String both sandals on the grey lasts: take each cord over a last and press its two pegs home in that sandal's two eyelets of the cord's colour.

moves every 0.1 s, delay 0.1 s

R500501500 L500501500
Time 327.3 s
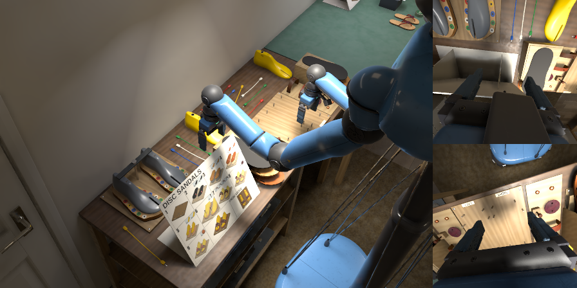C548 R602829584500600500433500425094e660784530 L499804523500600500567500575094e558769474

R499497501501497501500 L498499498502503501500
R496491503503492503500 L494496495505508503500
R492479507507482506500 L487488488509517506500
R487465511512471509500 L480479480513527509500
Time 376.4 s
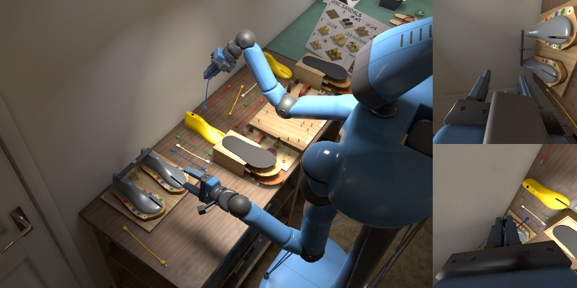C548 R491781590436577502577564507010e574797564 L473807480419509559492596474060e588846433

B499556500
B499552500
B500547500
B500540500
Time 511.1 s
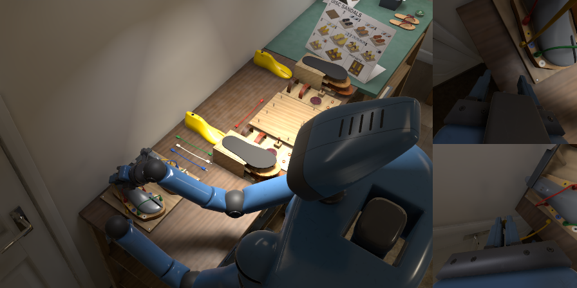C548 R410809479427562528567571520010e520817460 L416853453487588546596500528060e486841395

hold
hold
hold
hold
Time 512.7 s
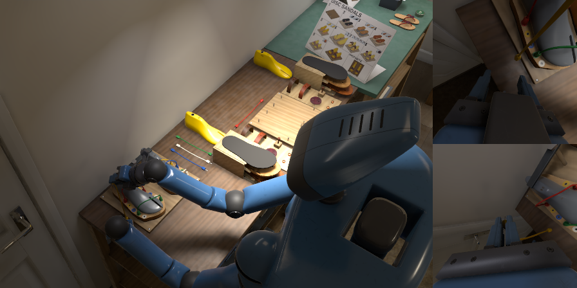C548 R410809479426561528567572520010e521818460 L416853453487588546596500528060e486841395

hold
hold
hold
hold
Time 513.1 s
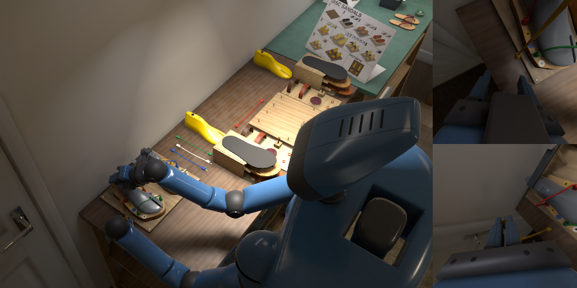C548 R410809479426561528567572520010e521818460 L416853453487588546596500528060e486841395

hold
hold
hold
hold
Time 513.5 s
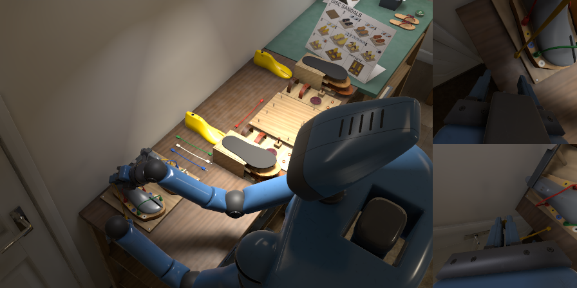C548 R410809479426561528567572520010e521818460 L416853453487588546596500528060e486841395

hold
L504504514498497499480
L507506527497495498468
L505505529498496499500
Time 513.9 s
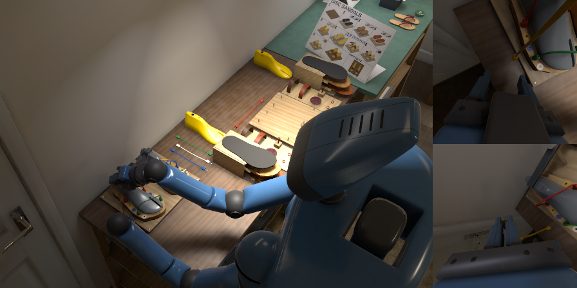C548 R410809479426561528567572520010e521818460 L417854457487589544595499530060e486841396

L501503523499497499500
L500502513
L499500505
L499501501
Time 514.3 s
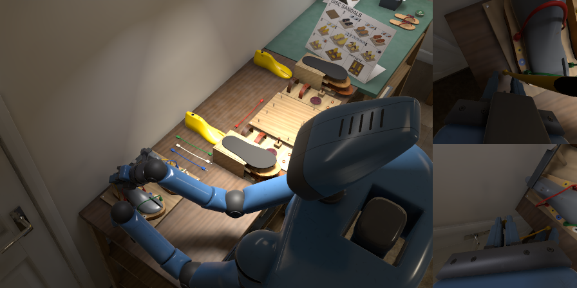C548 R410809479426561528567572520010e521818460 L418854466486590542594498534029e485839402

R501500500
L501501500
hold
hold
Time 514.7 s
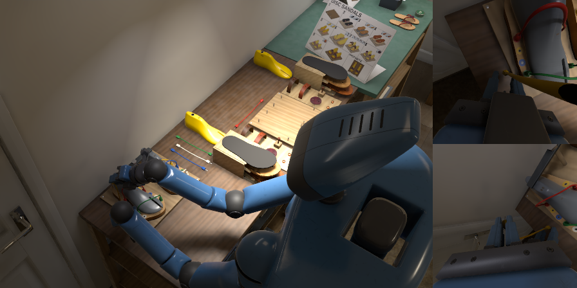C548 R411809479426561528567572520010e521818460 L418854466486590542594498534028e485839402

hold
L499501502
L499500503500500500472
L499500502
hold
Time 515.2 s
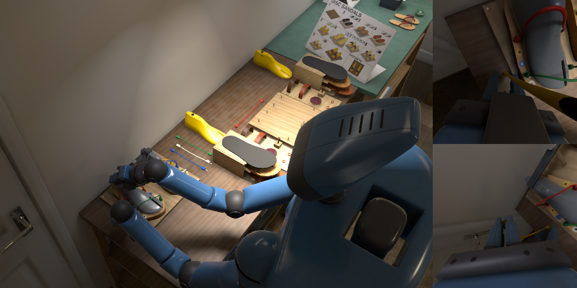C548 R411809479426561528567572520010e521818460 L417854467486590542594498534028e485838402

hold
hold
hold
hold
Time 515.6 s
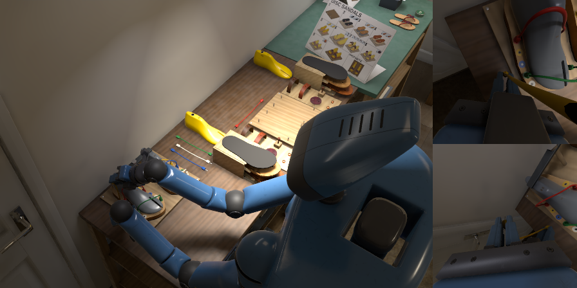C548 R411809479426561528567572520010e521818460 L417854467486590542594498534011e485838403

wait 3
R503504504496502498500 L499498501499505500500
R506508510490505496500 L497495502498511499500
R512515520481509493500 L495490504497520498500
R517522529473513490500 L493485506498530498500
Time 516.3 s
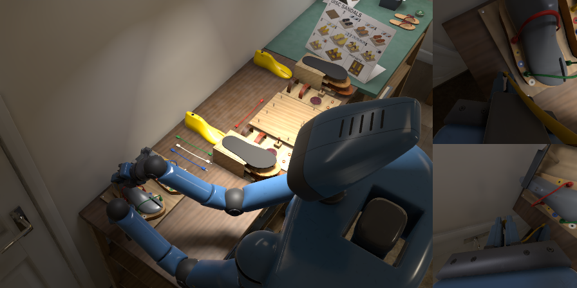C548 R412811482430567525571570508010e520817462 L416853467493591542597498522011e482836404

R521528534468516488500 L492482507500536498500
R524532536465518486500 L492482508502538498500
R524535534463518486500 L494484510503536498500
R523539530462517488500 L497488512504534499500
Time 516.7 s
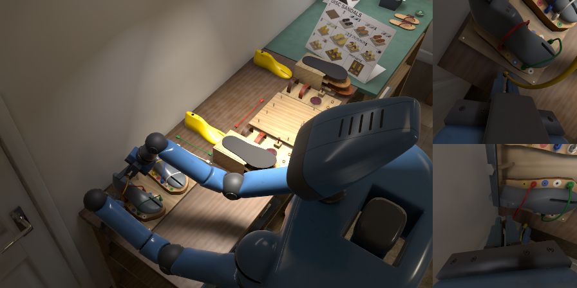C548 R422824497449586502578547459010e519813476 L413845471518590540595495469011e469821408

R518545525463517491500 L502499516504528500500
R513548519466517493500 L506509520503522502500
R504541509477512496500 L508516519502513502500
R497531501488507499500 L507519514501506502500
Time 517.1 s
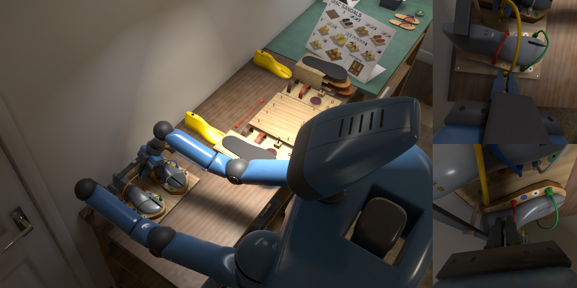C548 R429843507457584468567505426010e524811491 L414845478532588534576497435011e462804415

R495519496496503500500 L506516508
R496510495 L504510503
R497505497 L502505502
R498503499 L502503502
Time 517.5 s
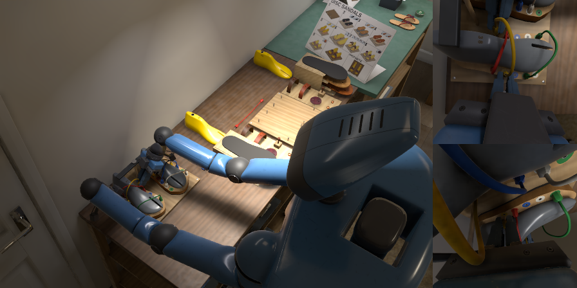C548 R427851506456582464563500423010e524810493 L416851482532589534574499432011e463804417

L501502501
hold
hold
hold
hold
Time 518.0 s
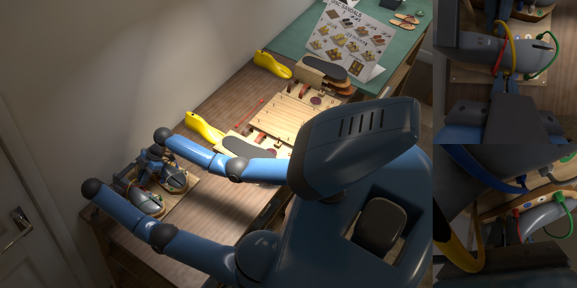C548 R426851506456582464564500423010e524810493 L416851482532589534574499433011e464804418

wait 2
R500503499 L501502501
R499504498499500501500 L502503501500500499500
R499505498 L501504501
R500505500 L500505500
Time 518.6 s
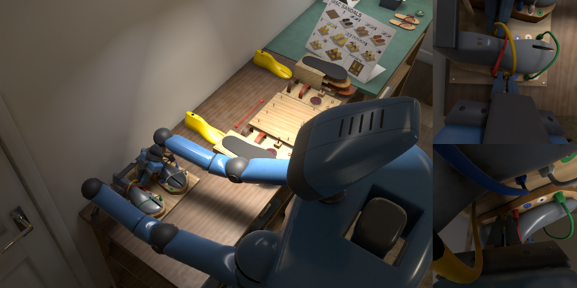C548 R426852506455582463564500423010e524810492 L417852482533588533574498433011e464804418

R500506500 L500506500
R500506500 L500507500
hold
hold
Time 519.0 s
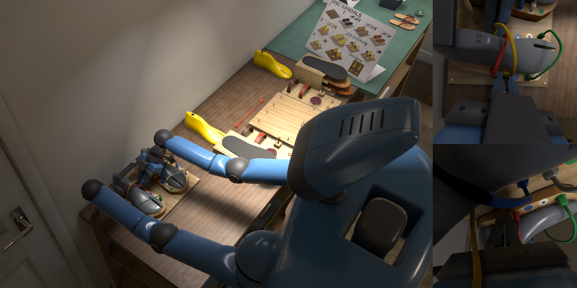C548 R426853506455581463564501423010e524810493 L417853482533588534574498433011e463803418

R500511499502499496500 L501511500499500500500
R500517499504499493500 L501517500498500500500
R500519499504500493500 L501518500497500500500
R501520499 L501520500
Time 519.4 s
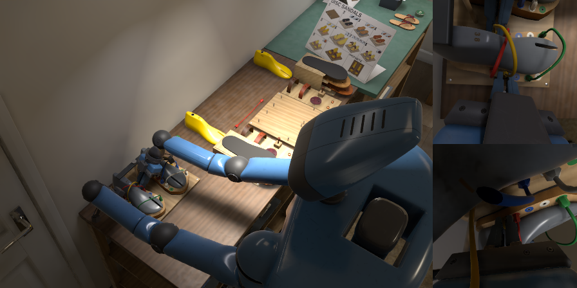C548 R426854505458584465564501423010e522807492 L417854482532588534574499433011e463803418

R500521499500500495500 L501520500
R500521499 L501519500
hold
R501517499 L501512500
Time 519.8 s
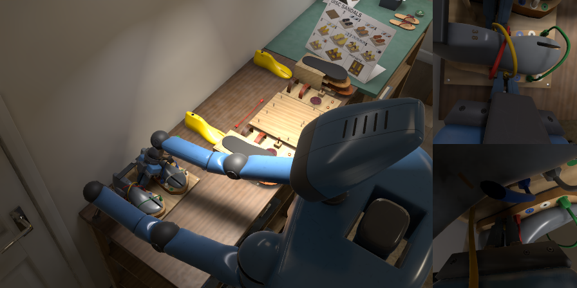C548 R426855506460585466564500423010e521804492 L417856482532589533574499433011e463802418

R501510499500500499500 L501506500499501499500
R501503499500500500500 L500499500500501499500
R501502499 L500498500
hold
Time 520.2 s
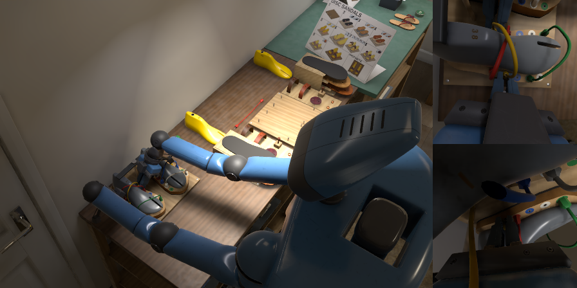C548 R426855506460585466564500423010e522807492 L417856482533589533574498432011e463803418

hold
R501502499500500501510 L500498500501500500510
R501502499500500501505 L500498500501500500505
hold
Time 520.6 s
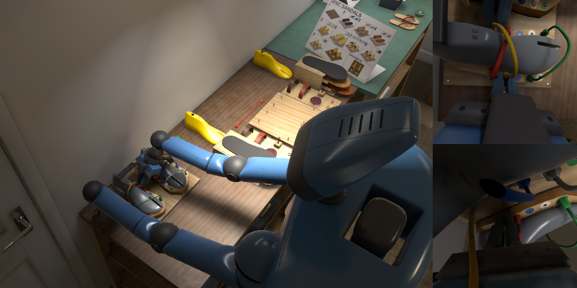C548 R426855505460585466564500423010e522808492 L417856483533589533574498432011e464804418

R501502498
L501501499
hold
hold
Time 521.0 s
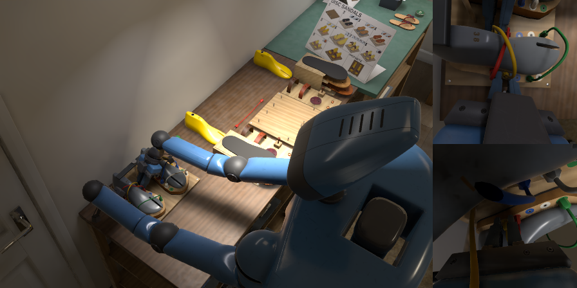C548 R426855506459585467564501423015e522808492 L417855483533589533573498432016e464804418

hold
hold
hold
R499495498501500498500
R499489498502500496500
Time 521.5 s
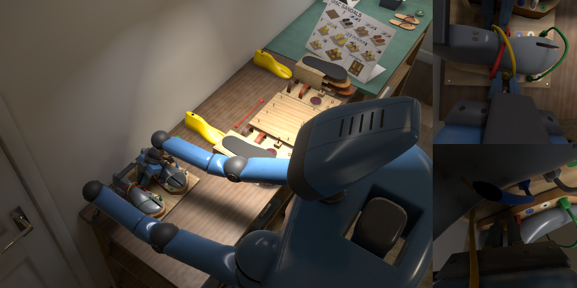C548 R426855506459585467564500423015e522808492 L417856483533589533574498432016e464804418

R499489498502500498500
hold
hold
hold
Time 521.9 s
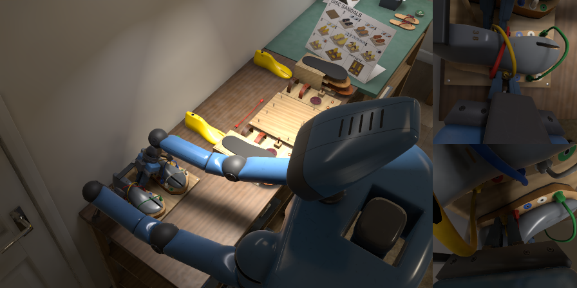C548 R426852505462587469564501423015e521806491 L417856483533589533574498432016e464804418

R499500499500500500492
hold
hold
hold
hold
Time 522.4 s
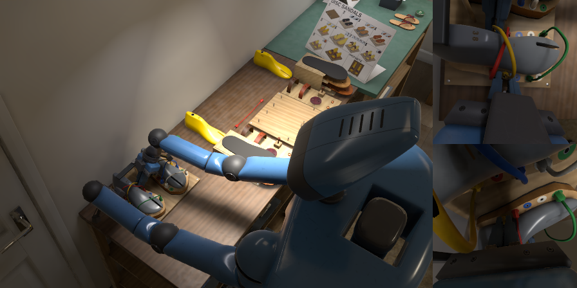C548 R425852505462587469564501423005e521805491 L417856483533589533574498432016e464804418

hold
R501505500
R501512500500500499500
R501519500500500497500
R501525499500500496500
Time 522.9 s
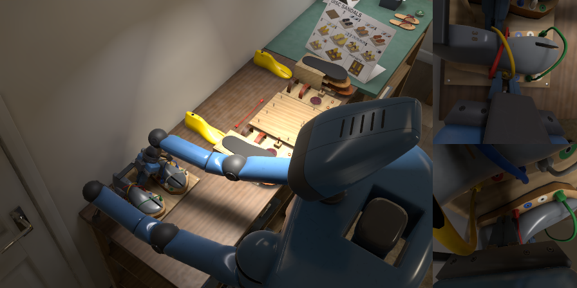C548 R425852505462587469564501423005e521805491 L417855482533589533574498432016e464804418

R501527499500500495500
R501527499
R501528499
R501529499501501495500 L497505501499500499500
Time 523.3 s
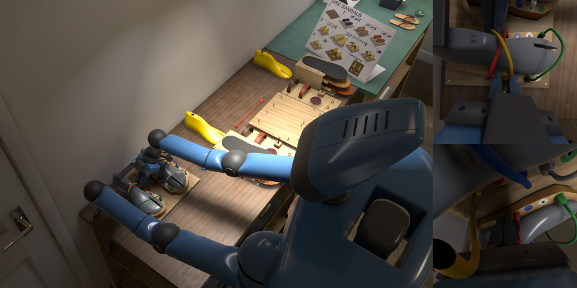C548 R426854506463587468564499423007e519800492 L418855482532589534574499432016e464804418

hold
hold
R500521498502500498500
R500508499501500500500
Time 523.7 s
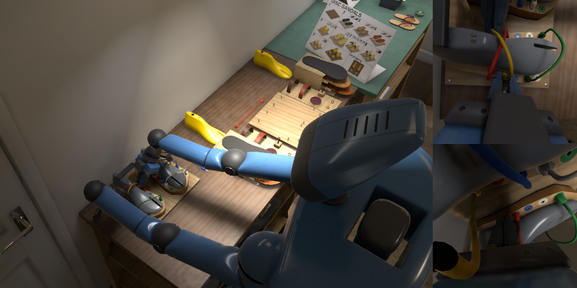C548 R426854506464587468564499423007e518799493 L417855482532589534574499433016e464804418

R500501498501500501509 L498504500
R499500498 L499501500
R499500498
hold
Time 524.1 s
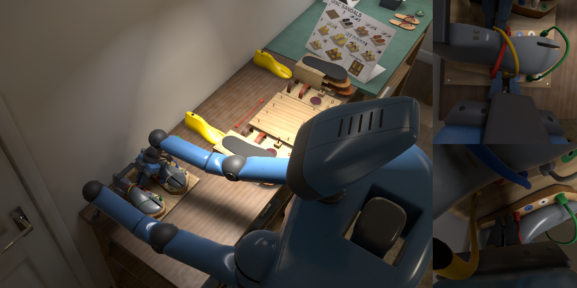C548 R425853506462587469564500423015e521806491 L417856483533589533574498433016e464804418

hold
hold
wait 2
R504494500499500500500 L497494496
R508485505500500500500 L494485493
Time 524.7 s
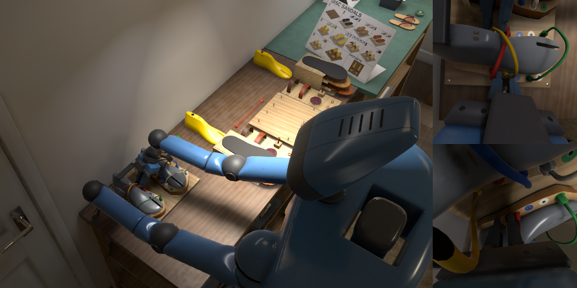C548 R426853506462587469564500423016e521805491 L417855482533589533574498432016e464804418

R515472516508497498500 L494474492500498497500
R520461526517495497500 L497468495500496493500
R522458538524496496500 L502466501500495490500
R521462547528498497500 L509468508500496489500
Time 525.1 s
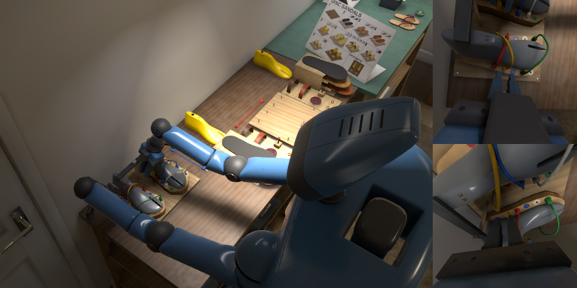C548 R432839514466592483567511427016e522808492 L414843480537586534576493436016e461799417

R516470557527501501500 L514471514501499490500
R513480564523505506500 L517476518501502493500
R511491567516507511500 L519481521501503496500
R509498568510508515500 L520486522501504498500
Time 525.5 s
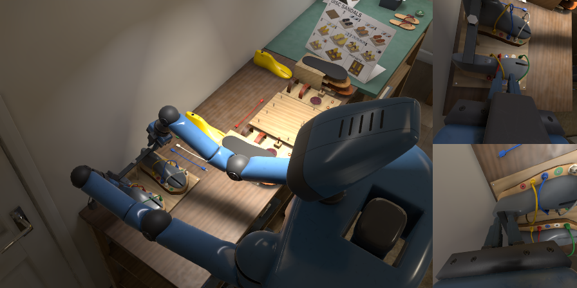C548 R439827539461590518563540434016e524809494 L420831486548580536575484436016e459788420

R510502567505510517500 L521491523500503499500
R513505566500510516504 L522496523498501499506
R517508565497508512500 L522500523495497499500
R521509565497506507509 L523504523492493499515
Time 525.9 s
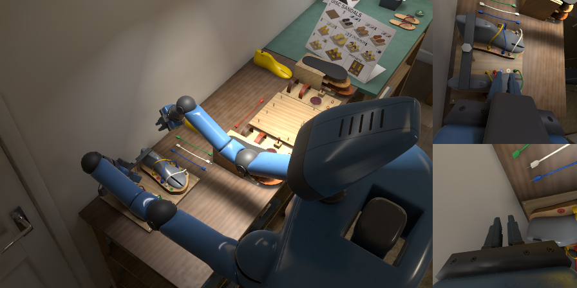C548 R444829569446579528543555428016e533813505 L430827497550580533573481434016e462783426

R526509562502500498500 L525508522489489499500
R530509559507494489513 L526510521486486499508
R534509555515486480500 L526510519485484500500
R536509551522479474504 L526509517484483502507
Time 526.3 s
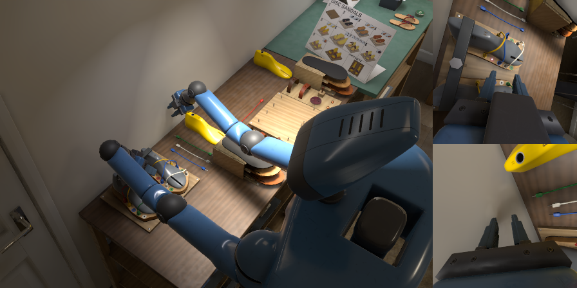C548 R455832596451581531550556433030e538802518 L441830507546585526583470453038e469786433

R536509545525474472500 L525509514485484504500
R536509541526471472505 L524507512488485506508
R538510541526470472500 L525508512490486508500
R542512542526471473505 L527507512493488510507
